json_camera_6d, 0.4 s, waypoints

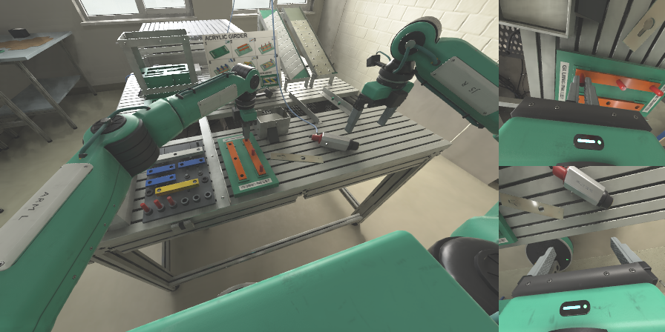R 349 -124 518, 1 67 74, 95 -22 20, 110. L -13 -124 680, 0 68 73, 31 70 -65, 10. Camera 479, 0 -68 -74
{"right": {"position": [0.349, -0.124, 0.518], "rotation": [-0.298, -0.704, 0.645, 0.955, -0.224, 0.196], "gripper": 0.110}, "left": {"position": [-0.013, -0.124, 0.680], "rotation": [0.950, -0.233, 0.210, 0.313, 0.697, -0.646], "gripper": 0.010}}

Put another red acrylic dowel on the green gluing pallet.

{"right": {"position": [0.349, -0.124, 0.518], "rotation": [-0.298, -0.704, 0.645, 0.955, -0.224, 0.196], "gripper": 0.110}, "left": {"position": [-0.013, -0.117, 0.688], "rotation": [0.950, -0.233, 0.210, 0.313, 0.697, -0.645], "gripper": 0.000}}
